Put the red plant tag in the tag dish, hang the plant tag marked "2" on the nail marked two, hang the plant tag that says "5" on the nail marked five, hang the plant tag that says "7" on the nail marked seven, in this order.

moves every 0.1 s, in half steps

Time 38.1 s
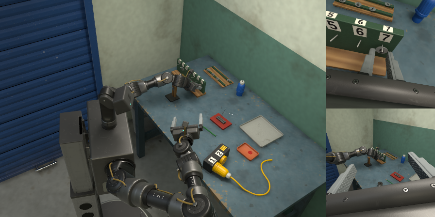C543 R536766525512507599595470490110e540748395 L570861691568557545555500417024e460838649

hold
hold
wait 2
L493496495
L487492490
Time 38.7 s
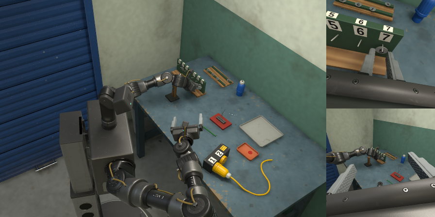C543 R536766525512507599595470490110e540748395 L569861691568558545555500417024e459838649

L480488485
L473486487
L464484494500500502500
L457486503497500506500
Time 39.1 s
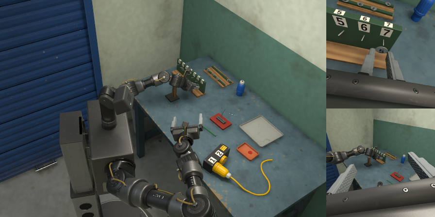C543 R536766525512507599595470490110e540748395 L565858688568558545555500417024e455837651

L455488523493500509500
L457494537490500513500
L464498550490500515500
L466500552490500515500
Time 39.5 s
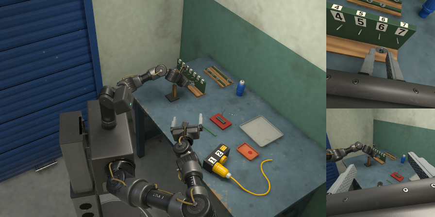C543 R536766525512507599595470490110e540748395 L556857694564564542555500417024e452832654

L468500553490500513500
L472502551492500513500
L489506543495500509500
L506508533497500506500
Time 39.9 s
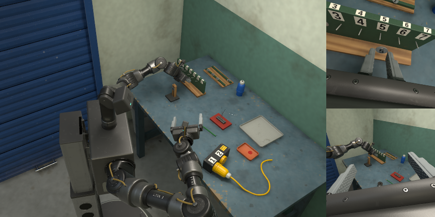C543 R536766525512507599595470490110e540748395 L552857704558572539555500417024e455825657

L512508516
hold
L500500500
hold
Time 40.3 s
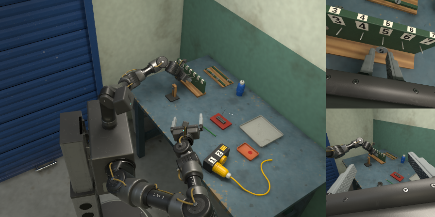C543 R536766525512507599595470490110e540748395 L553858706558572538555500417024e457825657

hold
hold
L504502502
L507504505
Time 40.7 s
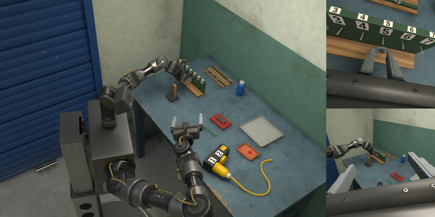C543 R536766525512507599595470490110e540748395 L553858706558572538555500417024e457825657

L509504505
L507504505
L505504505
L505502505
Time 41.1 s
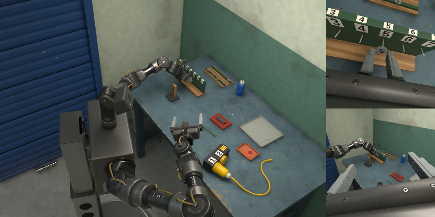C543 R536766525512507599595470490110e540748395 L555859707558572538555500417024e459825657

L506502503
L506502503
hold
hold
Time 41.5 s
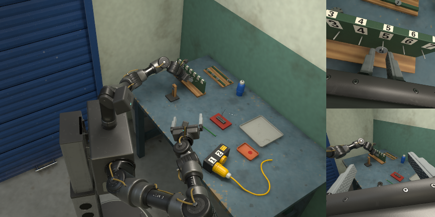C543 R536766525512507599595470490110e540748395 L556860708558572538555500417024e460825656

hold
L504502502
L509504505
L511506505
L509506505
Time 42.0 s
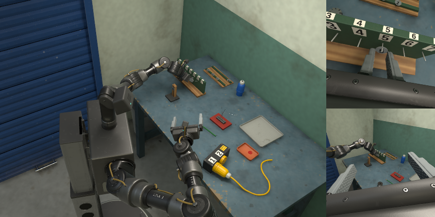C543 R536766525512507599595470490110e540748395 L557861709558572538555500417024e462825656

L505502505
L504500504500500500510
L502500502500500500507
hold
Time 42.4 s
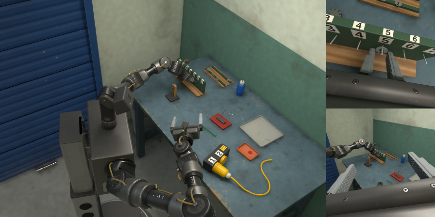C543 R536766525512507599595470490110e540748395 L558861710558572538555500417031e463824656

hold
L496498496
L476484483e478510501
L455468469500500500496e453508507
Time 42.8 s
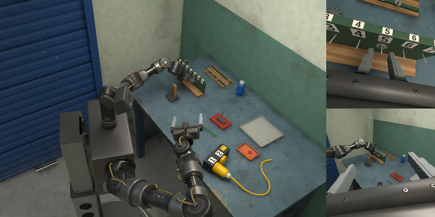C543 R536766525512507599595470490110e540748395 L558861709558572538555500417031e461825656

L436446458502500498500e436502513
L433428450502500496500e429488518
L432418448503500494500e425468523
L430418443503500494500e412438532
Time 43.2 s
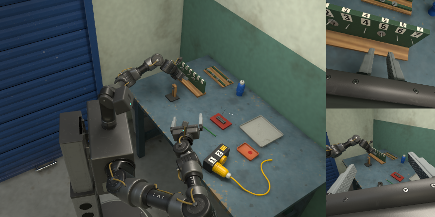C543 R536766525512507599595470490110e540748395 L545848700559570540555500417027e448823659

L425440439505502493500e392424529
L420466430505502493500e389448515
L418498424503504492500e402504490
L418524426503502492500e411550469
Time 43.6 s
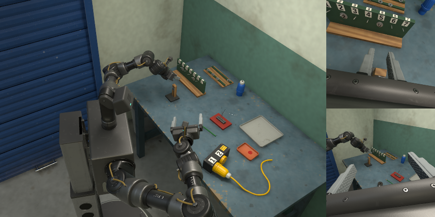C543 R536766525512507599595470491110e540748395 L530840687563565542555500416027e429815662

L421548432503502492500e411572453
L425558439505500493500e415584440
L437554450505500495500e431584437
L452544462
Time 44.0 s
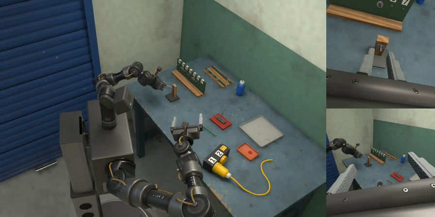C543 R536766525512507599595470490110e540749395 L516850675567561543554500416027e413831651

L474526479502500498500
hold
hold
L500500500
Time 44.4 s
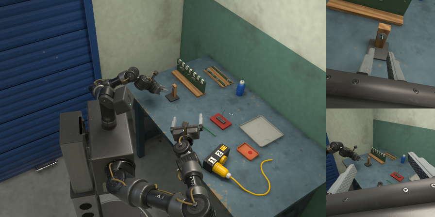C543 R536766525512507599595470490110e540748395 L513853672567560543554500416027e409836647

hold
hold
hold
L515512510
L530522520
